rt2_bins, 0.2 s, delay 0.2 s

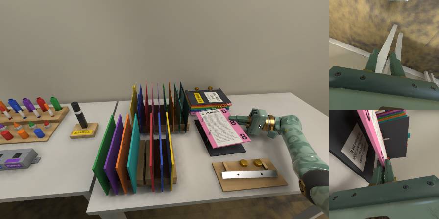R 579 -411 915, 48 87 -9, 1 10 99, 5. L 294 149 662, 19 -22 -96, 8 97 -21, 28. Base. Head -12 37. Camera 171 -19 1337, 78 -17 -61, -21 -98 0

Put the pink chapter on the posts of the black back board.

0 128 128 127 127 128 128 151 128 128 128 128 128 128 189 128 128 128 128 128
